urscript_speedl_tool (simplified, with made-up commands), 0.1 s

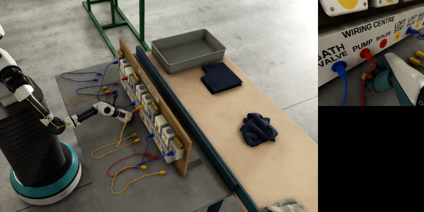R -129 1491 1325, 30 76 57, 89 -1 -46, 2, tips 15 33 124, 16 58 125, 6 44 67, -10 41 59, -21 39 54. Base. Camera 1506, 3 72 69, 100 -4 0

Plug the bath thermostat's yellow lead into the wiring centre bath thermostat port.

speedl(in_tool([-0.053, -0.002, -0.057, 0.00, 0.00, 0.00]), a=5)
rq_move(255)
set_thumb([0.000, 0.000, 0.000])
set_index([0.000, 0.000, 0.000])
set_middle([0.000, 0.001, -0.018])
set_ring([0.000, 0.000, 0.000])
set_little([-0.004, 0.008, -0.011])
set_base([0.000, 0.000, 0.00])
